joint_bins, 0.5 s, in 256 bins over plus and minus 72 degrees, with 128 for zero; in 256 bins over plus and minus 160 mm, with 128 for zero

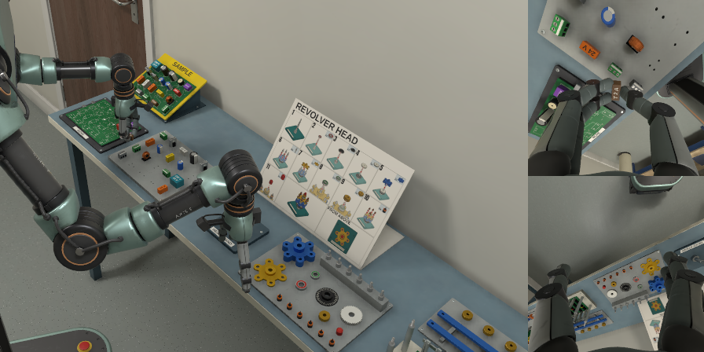R joints 21 21 93 22 -114 -89, 509 -358 243, 0 0 -100, 0 100 0, 126, tips 0 -75 146, 12 74 147, -12 74 147. L joints -7 24 93 22 -84 62, 381 382 62, 1 3 -100, -48 -87 -3, 8, tips 0 13 146, 12 -12 147, -12 -12 147. Torso joints 926. Base. Camera 229 -1244 1245, 27 72 -64, 95 -30 6

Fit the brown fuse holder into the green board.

128 128 128 128 128 128 255 128 128 128 128 128 128 128 128 128 99 164 128 163 159 80 0 128 128 128 128 128 128 128 128 128 128 128 128 128
